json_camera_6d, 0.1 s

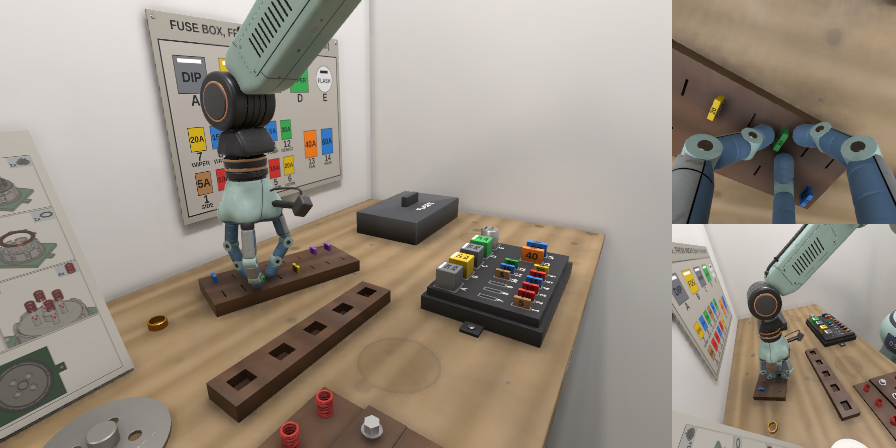R -119 76 565, 4 95 31, -84 20 -50, 20, tips 0 -18 146, 15 9 146, -16 9 146. Base. Camera 282, -4 -95 -31
{"arm": {"position": [-0.119, 0.076, 0.565], "rotation": [0.541, 0.242, -0.805, -0.840, 0.202, -0.504], "gripper": 0.020, "thumb": [0.000, -0.018, 0.146], "index": [0.015, 0.009, 0.146], "middle": [-0.016, 0.009, 0.146]}, "base": [0.000, 0.000, 0.000]}

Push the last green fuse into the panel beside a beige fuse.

{"arm": {"position": [-0.119, 0.076, 0.565], "rotation": [0.541, 0.243, -0.805, -0.840, 0.202, -0.504], "gripper": 0.015, "thumb": [0.000, -0.014, 0.146], "index": [0.011, 0.007, 0.146], "middle": [-0.012, 0.007, 0.146]}, "base": [0.000, 0.000, 0.000]}
